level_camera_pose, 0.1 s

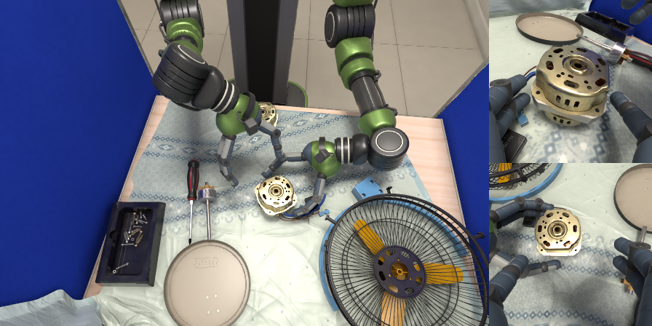R 0 525 263, 27 81 -52, -87 -3 -50, 99, tips 0 -59 146, 12 57 147, -12 57 147. L 62 603 234, -76 41 -50, -58 -10 81, 94, tips 0 56 146, 12 -57 146, -12 -55 147. Camera 641, -4 89 46, 100 4 0
R500631316527581448413497450099t500500500i500500500m500500500 L516651309424541450442490581094t500500500i500500500m500500500

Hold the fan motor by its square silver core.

R506634312528582451416496446099t500499500 L515651309424541450442490581087t500496500i500505500m500504500
